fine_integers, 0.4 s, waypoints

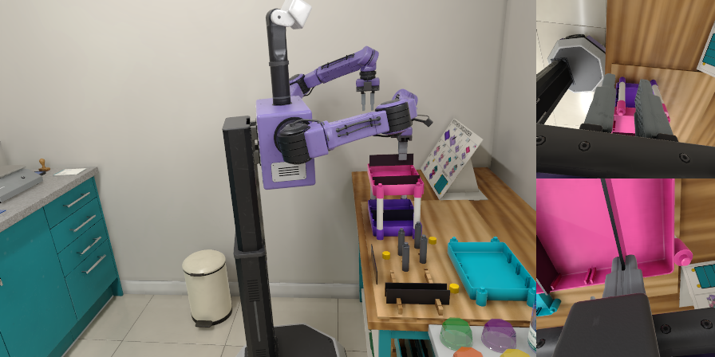R 497 88 1072, -1 1 -100, 18 98 0, 2. L 439 360 1219, 0 0 -100, 96 -28 0, 25. Base. Camera -27 -1362 1550, 0 94 -33, 100 -4 -9
49651,8815,107164,-2903,-31223,-72,202,43949,36004,121926,-25091,-18888,9,2473,0,0,0

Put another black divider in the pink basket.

49683,8719,104303,-3011,-31221,-62,2,43933,36002,121910,-25090,-18887,4,2473,-2,0,-1
